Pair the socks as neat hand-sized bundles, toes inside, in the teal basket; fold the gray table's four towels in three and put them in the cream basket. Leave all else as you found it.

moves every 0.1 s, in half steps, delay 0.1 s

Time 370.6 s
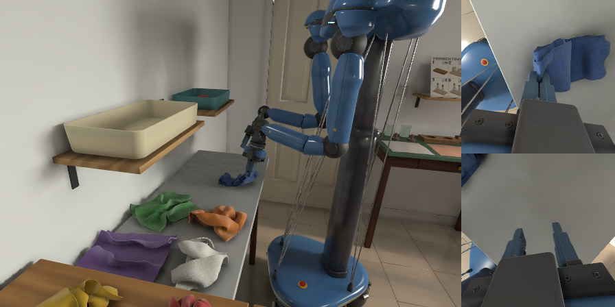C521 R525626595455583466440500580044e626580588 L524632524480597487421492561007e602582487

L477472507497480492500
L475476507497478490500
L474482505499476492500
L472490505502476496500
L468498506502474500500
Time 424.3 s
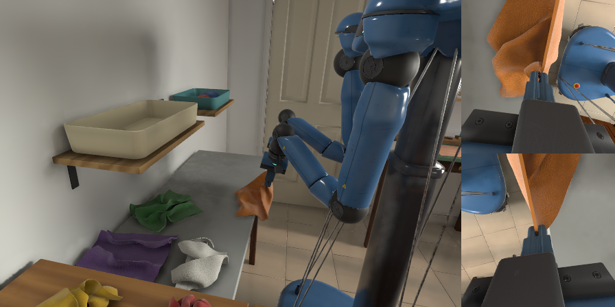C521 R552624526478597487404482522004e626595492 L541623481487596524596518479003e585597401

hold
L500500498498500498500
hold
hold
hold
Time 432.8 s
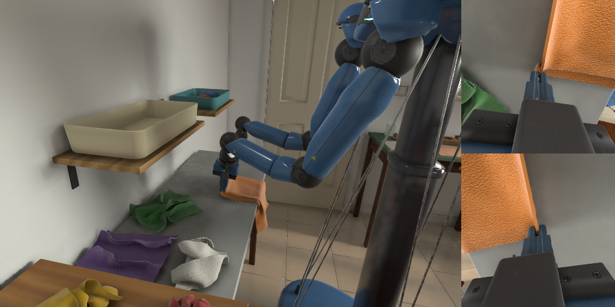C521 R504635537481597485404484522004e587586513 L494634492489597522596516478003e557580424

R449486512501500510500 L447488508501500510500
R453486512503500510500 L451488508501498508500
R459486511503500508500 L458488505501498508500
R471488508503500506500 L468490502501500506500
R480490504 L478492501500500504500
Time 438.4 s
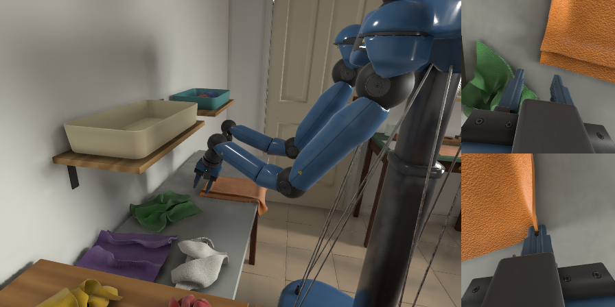C521 R486640542474596486405477522004e573596518 L473635491470593521592534479044e551593427

L502504502497500494500
L502508504492500487500
L501510510492498481500
L500512514491498479500
L500514514489500477500
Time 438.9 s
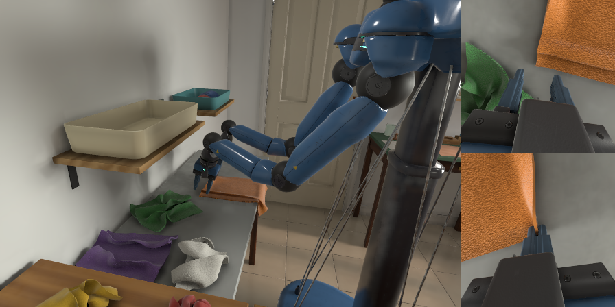C521 R486640542474596486405477522004e573596518 L474638493485598514596518478044e545587433

L502516514489500479500
L501516512492498483500
L501514508494498485500
L500514504494500487500
L502516502495500489500
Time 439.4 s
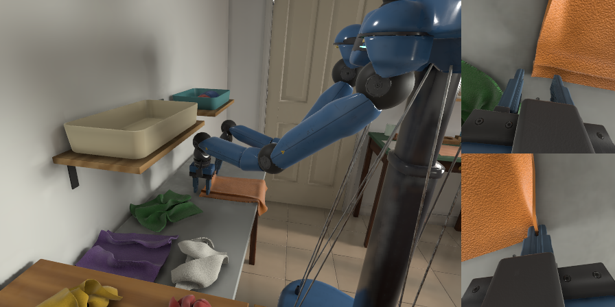C521 R486640542474596486405477522004e573596518 L474642496501600506598501478044e535576440

L502518502495500491500
L500516500497500492500
L500512500
L500508500500500498500
L502504500
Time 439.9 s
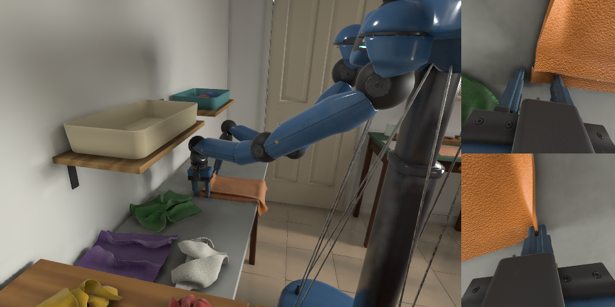C521 R486640542474596486405477522004e573596518 L474646496506600504597495478044e531570443

hold
hold
L502504500500500500489
L504504500500500500478
L508504499500500502500
L512504499500500502467
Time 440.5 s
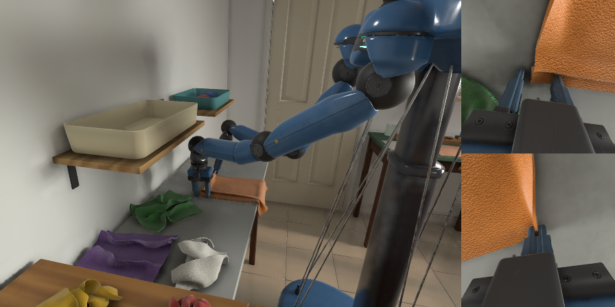C521 R486640542474596486405477522004e573596518 L474646496505600504597496478043e532571443

L512504497500500502500
L508504497500500504490
L506504497500500504493
L506506497500500502495
L504506498500500500495
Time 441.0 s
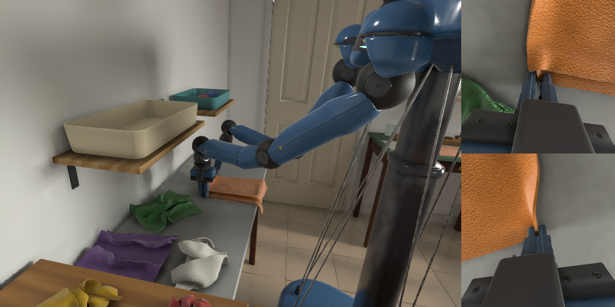C521 R486640542474596486405477522004e573596518 L476645495503600505598499478018e535576441

L504504500498500500491
L502504500498500500495
hold
L500506498
hold
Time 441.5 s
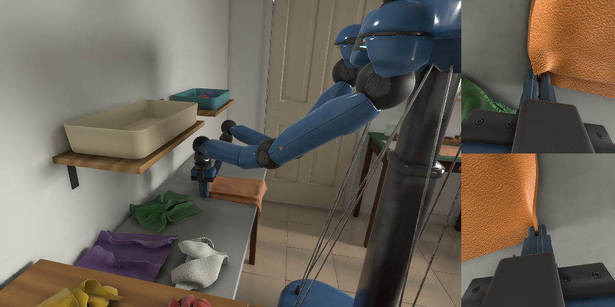C521 R486640542474596486405477522004e573596518 L477645495503600505598498478004e535575441

hold
hold
hold
hold
hold
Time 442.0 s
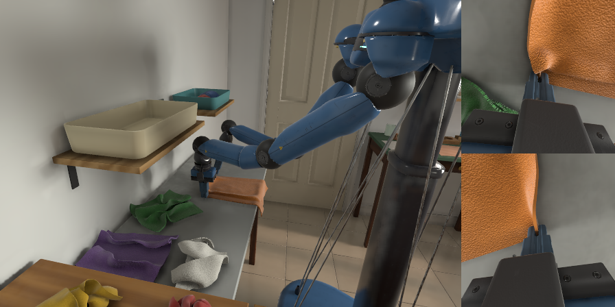C521 R486640542474596486405477522004e573596518 L477645495503600505598498478004e535575441

hold
L500504498500500502500
L500500498503500506500
L500494496505500509500
L499488492507500511500
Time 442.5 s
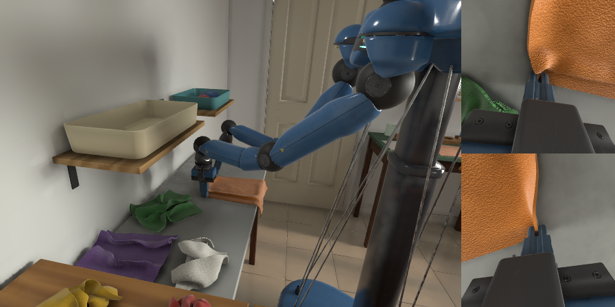C521 R486640542474596486405477522004e573597518 L477645495499600507598502478004e538579439

L497484490508500513500
L497484488508500515500
L496484486508502515500
L494488483510502513500
L492490481510500513500
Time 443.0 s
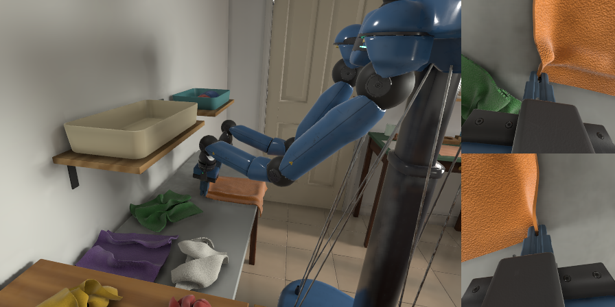C521 R486640542474596486405477522004e573596518 L476641492487598515596516478004e545588432

L494492483507500511500
L497492488503500508500
hold
L500498498500500502500
hold
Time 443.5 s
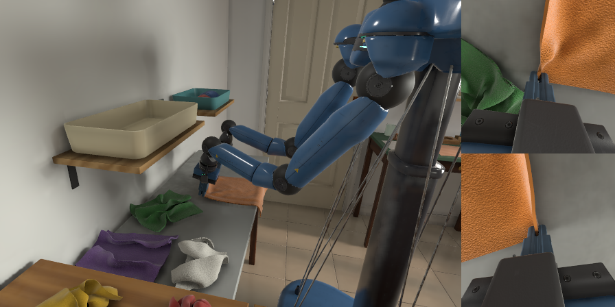C521 R486640542474596486405477522004e573596518 L475639489481597518595523479004e548591428

hold
R496498502500500502500 L494500503502500502500
R493496505503500506500 L491498507503500506500
R489492509503500508500 L487494510503502508500
R485492512503500510500 L485492512503502510500
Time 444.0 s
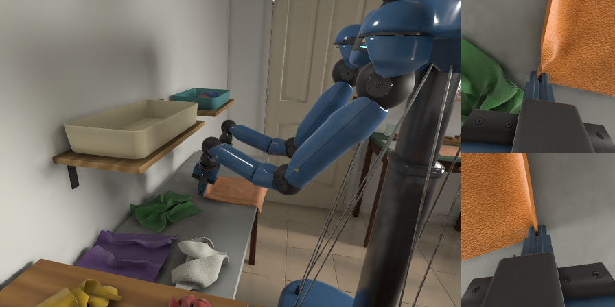C521 R484639543471595488406474521004e574597518 L473639490478596520594526478004e548591429

R485490512505500509500 L485492512505500511500
R491490509505500509500 L489490509505500511500
R497488506503500512500 L497488506505500511500
R501484506504500514500 L501486506505500511500
R502484504503500512500 L504486503503500512500
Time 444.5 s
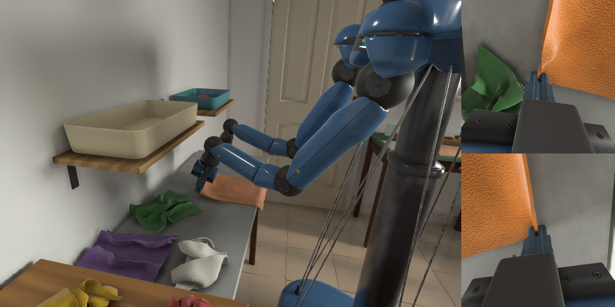C521 R482635546460591492409462520004e576598518 L471636493468591524591537480004e550592428

R504488502501500510500 L504486502503502510500
L502494500503502506500
hold
hold
hold
